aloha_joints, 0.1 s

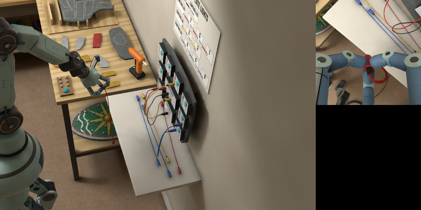R joints -21 -1 137 -52 9 147, 410 133 1064, 53 10 -84, 22 -98 2, 7, tips 0 -12 133, 10 5 132, -10 6 133. Torso joints 304. Base. Camera 168 -1186 2425, 24 63 -74, 95 -31 5
[-0.371, -0.019, 2.396, -0.904, 0.165, 2.566, 0.05, 0.000, -0.012, 0.133, 0.010, 0.005, 0.132, -0.010, 0.006, 0.133, 0.304, 0.000, 0.000, 0.000]

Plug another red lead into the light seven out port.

[-0.232, 0.119, 2.393, -0.757, -0.125, 2.583, 0.04, 0.000, 0.005, 0.120, -0.012, -0.006, 0.112, 0.012, -0.007, 0.112, 0.304, 0.000, 0.000, 0.000]
